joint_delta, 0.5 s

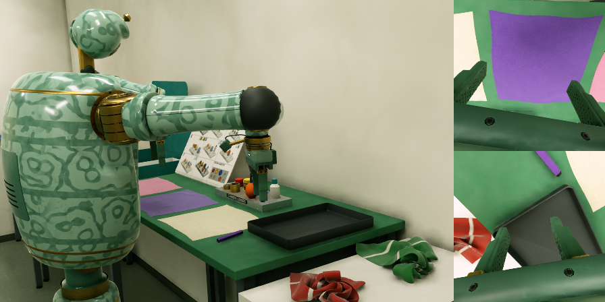R joints 104 59 -104 121 -121 98 -126, 411 -261 981, 1 0 -100, 38 92 0, 56. L joints 119 59 -113 135 123 -95 89, 350 231 1016, 2 0 -100, 22 97 0, 110. Torso joints 337. Base. Camera -372 -1356 1336, 52 83 -17, 84 -54 -5

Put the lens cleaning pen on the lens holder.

R500497500498500501500500 L499502500499500500497500 B472464480
